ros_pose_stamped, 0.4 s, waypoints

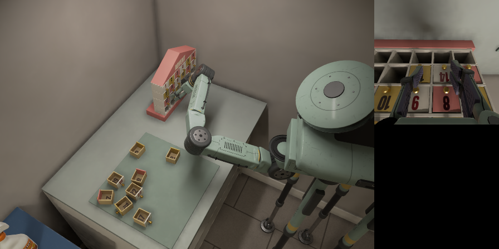R 766 -340 130, 59 -15 -79, 24 97 0, 58. Base. Camera 406 774 1255, 18 -62 -76, -97 -26 -1
pose: {position: {x: 0.7661, y: -0.3405, z: 0.1298}, orientation: {x: 0.115, y: 0.940, z: -0.039, w: 0.319}}
gripper: {position: 0.0580}
base: {forward: 0.0000, left: 0.0000, turn_left: 0.000}

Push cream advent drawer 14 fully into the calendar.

pose: {position: {x: 0.7430, y: -0.3271, z: 0.1298}, orientation: {x: 0.106, y: 0.941, z: -0.036, w: 0.319}}
gripper: {position: 0.0641}
base: {forward: -0.0001, left: 0.0000, turn_left: 0.000}
